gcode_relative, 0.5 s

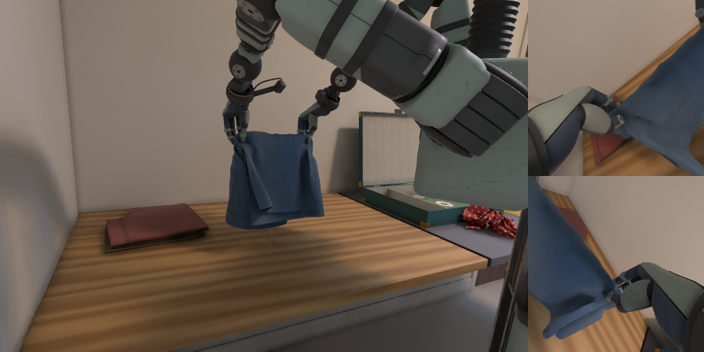R 450 -161 1068, 1 6 -100, 94 -33 -1, 0, tips 15 35 103, 18 49 106, 2 45 105, -10 40 103. L 545 37 1074, -8 -15 -98, -87 50 -1, 0, tips 12 -37 102, 19 -48 105, 4 -49 106, -10 -41 102. Base. Camera 88 688 1156, 50 -84 -22, -85 -52 5

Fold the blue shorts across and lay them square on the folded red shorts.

T1 G91 G1 X0.0 Y1.1 Z0.2 A-0.1 B0.0 C0.0 S0.0
T2 G91 G1 X0.0 Y1.1 Z0.0
M100 (base) 99.1 97.0 5.9
